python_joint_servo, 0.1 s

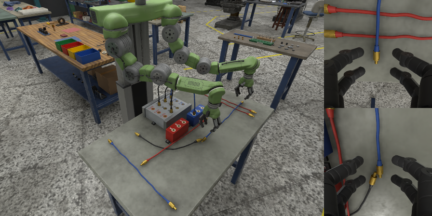R joints -28 28 56 6 35 -110 57, 575 63 84, 0 -1 -100, 99 11 0, 44, tips 19 -30 147, 18 30 147, -18 30 147, -18 -30 147. L joints 35 27 29 50 49 -134 22, 523 515 84, 0 2 -100, -99 -13 0, 44, tips 18 30 147, 18 -30 146, -18 -30 146, -18 30 146. Torso joints 774. Base. Camera 1033 -679 852, -61 51 -60, 64 76 -1
right.servo_j([-0.489, 0.497, 0.974, 0.105, 0.606, -1.917, 0.996])
right.gripper.move(0.044)
right.move_thumb(0.019, -0.030, 0.147)
right.move_index(0.018, 0.030, 0.147)
right.move_middle(-0.018, 0.030, 0.147)
right.move_ring(-0.018, -0.030, 0.147)
left.servo_j([0.616, 0.468, 0.512, 0.875, 0.848, -2.332, 0.376])
left.gripper.move(0.044)
left.move_thumb(0.018, 0.030, 0.147)
left.move_index(0.018, -0.030, 0.146)
left.move_middle(-0.018, -0.030, 0.146)
left.move_ring(-0.018, 0.030, 0.146)
torso.move(0.774)
base.move(0.000, 0.000, 0.000)

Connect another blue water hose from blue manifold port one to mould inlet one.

right.servo_j([-0.490, 0.495, 0.978, 0.104, 0.607, -1.919, 0.997])
right.move_index(0.018, 0.031, 0.147)
right.move_middle(-0.018, 0.031, 0.147)
left.servo_j([0.615, 0.472, 0.507, 0.873, 0.844, -2.326, 0.372])
left.gripper.move(0.045)
left.move_thumb(0.018, 0.030, 0.146)
left.move_index(0.018, -0.031, 0.146)
left.move_middle(-0.018, -0.031, 0.146)
